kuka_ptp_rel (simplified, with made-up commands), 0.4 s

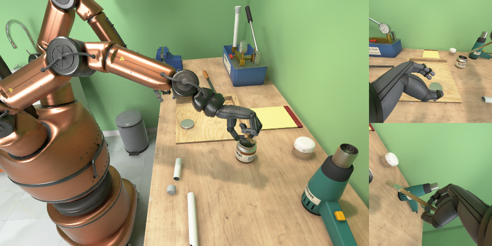R joints -20 65 -53 56 -19 12 28, 764 -289 196, 30 -43 -85, 92 -10 38, 1, tips 14 27 90, 16 46 92, 5 36 56, -8 35 50. L joints -32 39 -33 126 -27 -40 76, 530 37 142, 29 -73 -61, -93 -37 0, 39, tips 12 -13 105, 20 -65 106, 5 -65 106, -9 -34 55. Torso joints 148. Camera 612 -668 573, -3 78 -63, 100 -3 -7

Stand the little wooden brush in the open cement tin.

R: PTP_REL {A1 -4.23, A2 -0.03, A3 -0.46, A4 1.60, A5 -6.23, A6 -1.31, A7 -7.74}
R: GRIP(0.0)
L: GRIP(39.1)
